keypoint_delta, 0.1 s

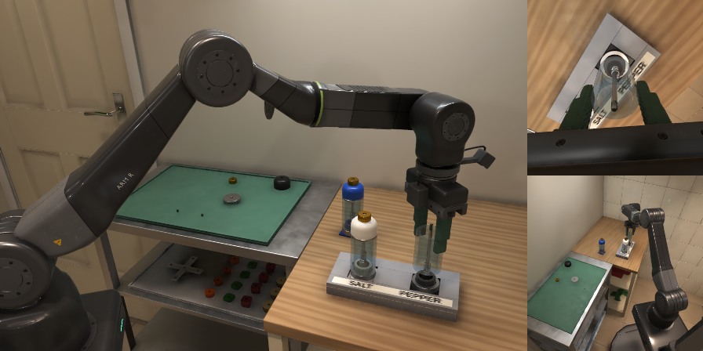R 269 467 682, 0 100 0, 28 0 -96, 49. Base. Camera 603, -3 43 90, 100 7 0

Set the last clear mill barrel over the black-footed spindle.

R500514500503500490497500509 B500500500
